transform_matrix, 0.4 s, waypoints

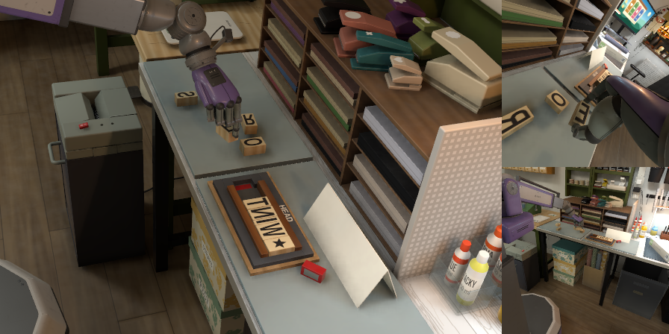R 649 -232 832, 11 -5 -99, 7 -100 6, 24, tips 15 15 122, 15 76 123, 7 33 77, -8 29 70, -17 30 61. Base. Camera 75 -1214 1613, 43 66 -61, 87 -49 8
matrix: 0.991 0.073 0.114 0.649 0.080 -0.995 -0.053 -0.232 0.109 0.061 -0.992 0.832; gripper: 0.024; thumb: 0.015 0.015 0.122; index: 0.015 0.076 0.123; middle: 0.007 0.033 0.077; ring: -0.008 0.029 0.070; little: -0.017 0.030 0.061
base: 0.000 0.000 0.000

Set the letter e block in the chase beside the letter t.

matrix: 0.918 0.375 0.128 0.641 0.382 -0.924 -0.031 -0.271 0.107 0.077 -0.991 0.832; gripper: 0.009; thumb: 0.015 0.023 0.121; index: 0.016 0.068 0.122; middle: 0.007 0.033 0.076; ring: -0.008 0.029 0.068; little: -0.016 0.031 0.062
